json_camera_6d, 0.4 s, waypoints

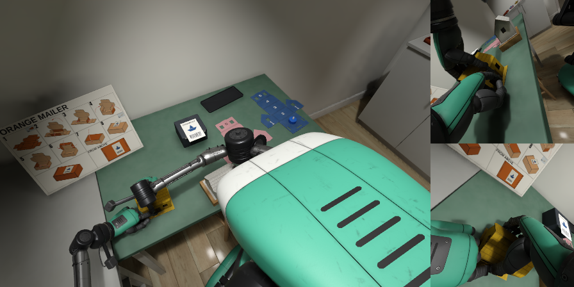R -249 207 859, 6 67 74, -40 -67 63, 79, tips 13 -1 124, 21 93 125, 3 93 125, -13 94 121, -28 91 108. L -272 302 853, 18 43 88, -64 73 -22, 0, tips 32 -78 94, 26 -109 122, 5 -40 64, -10 -38 59, -22 -38 55. Base. Camera 861, -2 -60 -80
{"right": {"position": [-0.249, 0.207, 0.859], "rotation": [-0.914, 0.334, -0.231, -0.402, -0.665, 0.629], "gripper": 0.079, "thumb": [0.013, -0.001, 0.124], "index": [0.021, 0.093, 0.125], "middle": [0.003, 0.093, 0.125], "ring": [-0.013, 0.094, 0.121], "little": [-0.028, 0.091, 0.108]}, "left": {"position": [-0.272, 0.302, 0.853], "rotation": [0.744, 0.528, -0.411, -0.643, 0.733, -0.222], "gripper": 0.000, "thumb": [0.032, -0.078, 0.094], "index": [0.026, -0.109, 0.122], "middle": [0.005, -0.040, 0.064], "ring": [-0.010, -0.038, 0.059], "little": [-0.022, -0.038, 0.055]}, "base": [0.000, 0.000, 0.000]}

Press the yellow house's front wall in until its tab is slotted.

{"right": {"position": [-0.248, 0.210, 0.862], "rotation": [-0.916, 0.329, -0.229, -0.397, -0.666, 0.631], "gripper": 0.063, "thumb": [0.017, 0.006, 0.125], "index": [0.021, 0.088, 0.126], "middle": [0.004, 0.089, 0.126], "ring": [-0.013, 0.093, 0.121], "little": [-0.028, 0.091, 0.109]}, "left": {"position": [-0.276, 0.296, 0.858], "rotation": [0.742, 0.530, -0.411, -0.644, 0.734, -0.216], "gripper": 0.000, "thumb": [0.032, -0.078, 0.095], "index": [0.027, -0.114, 0.120], "middle": [0.006, -0.040, 0.064], "ring": [-0.010, -0.037, 0.060], "little": [-0.022, -0.037, 0.054]}, "base": [0.000, 0.000, 0.000]}
